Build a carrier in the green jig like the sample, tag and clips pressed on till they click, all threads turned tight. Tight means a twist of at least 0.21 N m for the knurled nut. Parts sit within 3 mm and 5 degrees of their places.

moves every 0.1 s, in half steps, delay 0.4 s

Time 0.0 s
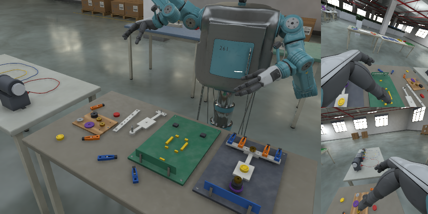C530 R467572540439567458443499582096t515488623i521606624m504606625e484515597 L578592459426553542546496588096t515512623i521394624m504394625e668613498

hold
R500502500
R503508499500500494500
R506518495500498487500
R508528494500498479500
R514540490501496471500
R521548486497496461500e488520511
R529556480496494453500e486526512
R539558475492492445500e485534516
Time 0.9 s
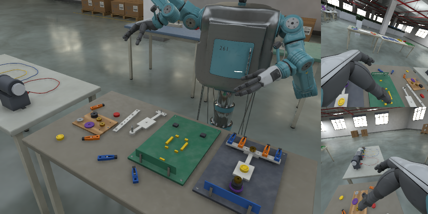C530 R468575539443571458443503582096t515488623i521606624m504606625e482517598 L578592459426553542546496588096t515512623i521394624m504394625e668613498

R548556467485490439500e483540520
R557546457479490433500e482546524
R565534445472490428500e480552523
R566516435462490427500e483554526
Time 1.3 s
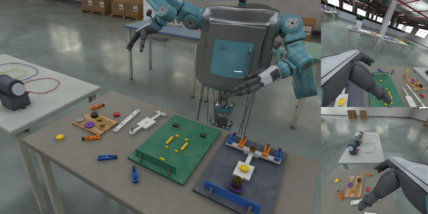C530 R474586536469583455443522579096t515488623i521606624m504606625e479523600 L578592459426553542546496588096t515512623i521394624m504394625e668613498

R559492424452494426500
R545464416442500425500
R519436412430508428500
R483412413421518431500
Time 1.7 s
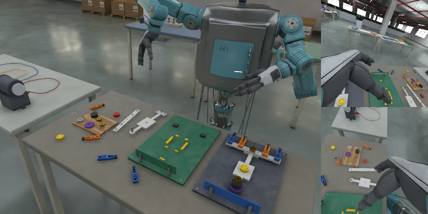C530 R489595525514578439459560568096t515488623i521606624m504606625e476533605 L578592459426553542546496588096t515512623i521394624m504394625e667613498

R440396425416530438500
R396392445417544445500
R361400469421556450500
R340422496430564455500e509558530
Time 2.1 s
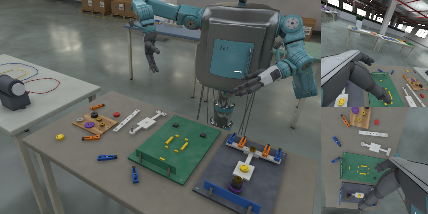C530 R497583505542527413503595531096t515488623i521606624m504606625e474547611 L578592459426553542546496588096t515512623i521394624m504394625e667613498

R343450514446566458500e511546524
R363474522465562458500e507526517
R395484520478554457500e503508509
R422496514489546455500
